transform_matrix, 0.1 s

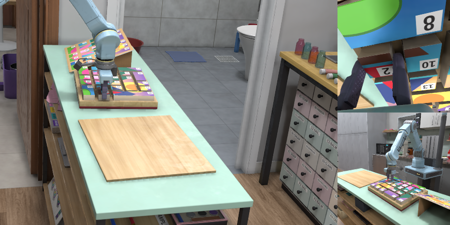R 566 196 49, 0 0 -100, -18 98 0, 38. Base. Camera 678 -1659 763, 6 92 -39, 99 -3 10
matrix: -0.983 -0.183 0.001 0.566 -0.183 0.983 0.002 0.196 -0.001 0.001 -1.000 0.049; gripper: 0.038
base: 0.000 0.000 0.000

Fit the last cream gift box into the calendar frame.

matrix: -0.983 -0.182 0.002 0.566 -0.182 0.983 0.001 0.196 -0.002 0.001 -1.000 0.047; gripper: 0.054
